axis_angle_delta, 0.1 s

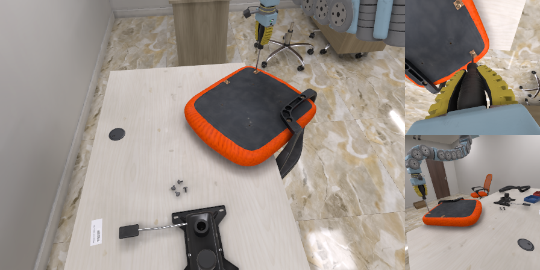R 794 -68 243, 0 0 -100, 100 0 0, 18. Base. Camera -20 592 854, 57 -25 -78, -43 -90 -2

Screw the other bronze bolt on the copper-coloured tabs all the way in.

position: 0.0 0.0 0.0; rotation: 0.01 0.00 1.00 27.5; gripper: 0.4
base: 0.0 0.0 0.0
